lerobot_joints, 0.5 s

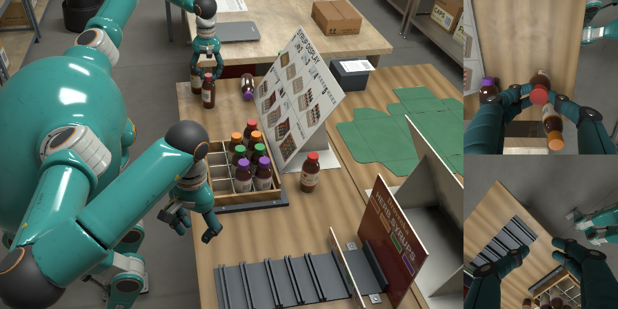R joints 144 125 -89 130 115 -106 -101, 311 -398 191, 0 0 -100, -76 66 0, 35, tips 0 -27 146, 12 25 147, -12 25 146. L joints 136 97 -97 123 -72 85 -131, 422 295 126, 1 -1 -100, -100 5 -1, 18, tips 0 17 144, 12 -19 146, -12 -18 146. Torso joints 366. Base. Camera 291 -908 856, 13 73 -67, 99 -17 1
{"right_j1.pos": 144.3, "right_j2.pos": 125.1, "right_j3.pos": -89.5, "right_j4.pos": 130.5, "right_j5.pos": 114.7, "right_j6.pos": -106.2, "right_j7.pos": -101.2, "right_grip.pos": 28, "right_thumb_x.pos": 0.0, "right_thumb_y.pos": -26.7, "right_thumb_z.pos": 145.7, "right_index_x.pos": 11.5, "right_index_y.pos": 25.1, "right_index_z.pos": 146.5, "right_middle_x.pos": -11.5, "right_middle_y.pos": 25.3, "right_middle_z.pos": 146.3, "left_j1.pos": 135.7, "left_j2.pos": 97.1, "left_j3.pos": -97.3, "left_j4.pos": 123.3, "left_j5.pos": -71.8, "left_j6.pos": 84.9, "left_j7.pos": -130.8, "left_grip.pos": 15, "left_thumb_x.pos": 0.0, "left_thumb_y.pos": 17.3, "left_thumb_z.pos": 144.3, "left_index_x.pos": 11.5, "left_index_y.pos": -18.7, "left_index_z.pos": 146.0, "left_middle_x.pos": -11.5, "left_middle_y.pos": -17.9, "left_middle_z.pos": 145.5, "t1.pos": 365.7, "forward.pos": 0.0, "left.pos": 0.0, "turn_left.pos": 0.0}

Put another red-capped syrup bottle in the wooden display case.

{"right_j1.pos": 144.3, "right_j2.pos": 125.1, "right_j3.pos": -89.5, "right_j4.pos": 130.3, "right_j5.pos": 114.7, "right_j6.pos": -106.3, "right_j7.pos": -101.3, "right_grip.pos": 27, "right_thumb_x.pos": 0.0, "right_thumb_y.pos": -26.6, "right_thumb_z.pos": 145.8, "right_index_x.pos": 11.5, "right_index_y.pos": 25.2, "right_index_z.pos": 146.5, "right_middle_x.pos": -11.5, "right_middle_y.pos": 24.8, "right_middle_z.pos": 146.2, "left_j1.pos": 141.2, "left_j2.pos": 92.5, "left_j3.pos": -97.7, "left_j4.pos": 121.5, "left_j5.pos": -67.9, "left_j6.pos": 87.2, "left_j7.pos": -123.6, "left_grip.pos": 3, "left_thumb_x.pos": 0.0, "left_thumb_y.pos": -6.5, "left_thumb_z.pos": 133.0, "left_index_x.pos": 11.5, "left_index_y.pos": 1.9, "left_index_z.pos": 137.9, "left_middle_x.pos": -11.5, "left_middle_y.pos": -0.4, "left_middle_z.pos": 138.9, "t1.pos": 365.4, "forward.pos": -0.1, "left.pos": 0.1, "turn_left.pos": 0.0}
